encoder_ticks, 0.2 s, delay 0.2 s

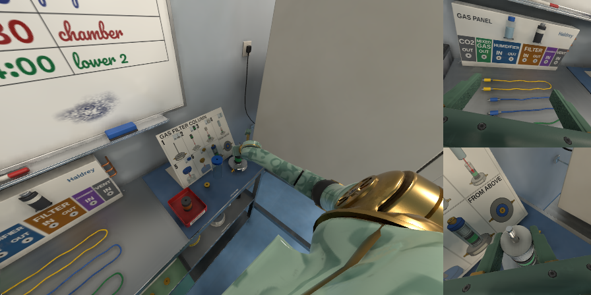R joints 15 43 -13 91 24 -62 -114, 552 -497 132, 70 -36 -61, -46 -89 0, 41. L joints -15 103 -48 130 94 66 128, 359 409 211, 94 -12 -31, -12 -99 0, 110. Torso joints 391. Base. Head -37 40. Camera 116 -51 658, 61 -46 -64, -60 -80 0
2215,2543,1904,3088,2319,1345,757,41,1873,3218,1501,3523,3118,2804,3508,110,391,0,0,2048,1627,2502

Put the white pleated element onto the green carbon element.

2211,2537,1901,3079,2301,1361,760,37,1874,3217,1502,3523,3119,2804,3508,110,391,0,0,2048,1627,2502
